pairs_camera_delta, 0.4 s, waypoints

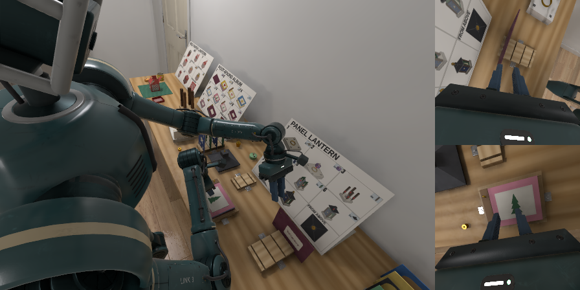R -34 164 764, 22 58 78, 47 64 -61, 33. L 199 165 661, 14 96 24, -80 26 -54, 22. Base. Camera 714, 7 -75 -66

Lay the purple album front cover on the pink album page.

R: position x=+12 y=+43 z=-59 rotation rx=+11.4 ry=-2.5 rz=+1.4 | L: position x=+40 y=+46 z=-26 rotation rx=+6.1 ry=+8.5 rz=+4.2 | base forward=+0 left=+0 turn_left=+0.0
